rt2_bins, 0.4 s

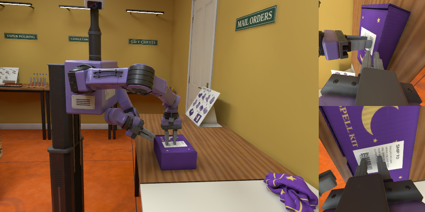R 450 -79 896, 3 1 -100, 98 20 3, 28. L 357 -99 924, 85 18 -50, -49 -11 -87, 9. Base. Camera 440 -1245 1306, -5 98 -19, 100 5 4

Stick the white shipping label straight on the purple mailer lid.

0 143 97 178 128 128 129 72 129 129 130 128 128 128 230 128 128 128
